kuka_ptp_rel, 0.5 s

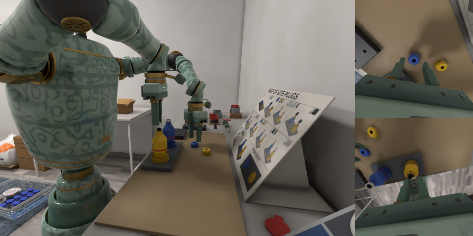R joints 116 27 -101 119 129 -96 118, 399 -75 168, 0 0 -100, 0 -100 0, 20. L joints 112 22 -122 94 120 -73 127, 507 111 54, 0 0 -100, 64 -77 0, 46. Torso joints 271. Camera 572 -614 303, -19 96 -22, 98 19 -1

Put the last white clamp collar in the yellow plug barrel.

R: PTP_REL {A1 -0.91, A2 -1.63, A3 -0.31, A4 -1.31, A5 -1.03, A6 0.58, A7 0.13}
R: GRIP(0.0)
L: PTP_REL {A1 -0.23, A2 0.03, A3 -0.06, A4 -0.02, A5 -0.24, A6 0.19, A7 -0.05}
SET_torso({t1 0.8})
